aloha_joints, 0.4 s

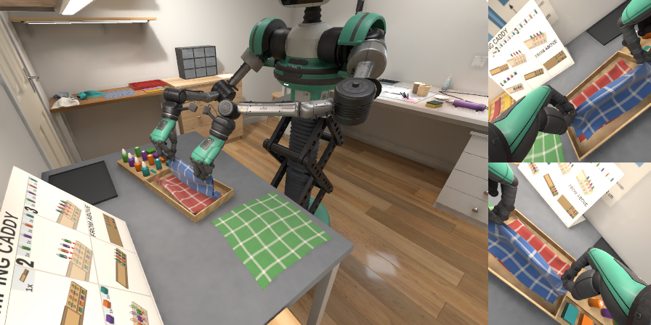R joints 40 24 -28 84 33 -74 10, 593 -169 97, -9 3 -100, 97 24 -8, 0, tips 15 39 123, 23 46 124, 7 49 123, -10 43 56, -22 42 51. L joints 72 25 -83 85 42 -67 66, 569 25 99, -7 -5 -100, -100 3 7, 0, tips 15 -48 121, 22 -52 125, 5 -51 123, -10 -43 56, -22 -42 51. Torso joints 297. Base. Camera 882 557 512, -57 -63 -52, -74 68 -2
[1.256, 0.440, -1.456, 1.482, 0.727, -1.164, 1.153, 0.00, 0.015, -0.048, 0.121, 0.022, -0.052, 0.125, 0.005, -0.051, 0.123, -0.010, -0.043, 0.056, -0.022, -0.042, 0.051, 0.691, 0.417, -0.488, 1.463, 0.575, -1.284, 0.182, 0.00, 0.015, 0.039, 0.123, 0.023, 0.046, 0.124, 0.007, 0.049, 0.123, -0.010, 0.043, 0.056, -0.022, 0.042, 0.051, 0.297, 0.000, 0.000, 0.000]

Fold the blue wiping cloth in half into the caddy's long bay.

[1.254, 0.394, -1.448, 1.364, 0.770, -1.127, 1.080, 0.00, 0.018, -0.064, 0.112, 0.020, -0.039, 0.119, 0.006, -0.042, 0.118, -0.010, -0.044, 0.055, -0.022, -0.042, 0.051, 0.745, 0.374, -0.508, 1.342, 0.571, -1.260, 0.151, 0.00, 0.020, 0.068, 0.109, 0.018, 0.032, 0.117, 0.005, 0.038, 0.117, -0.011, 0.043, 0.056, -0.022, 0.042, 0.051, 0.298, 0.000, 0.000, 0.000]
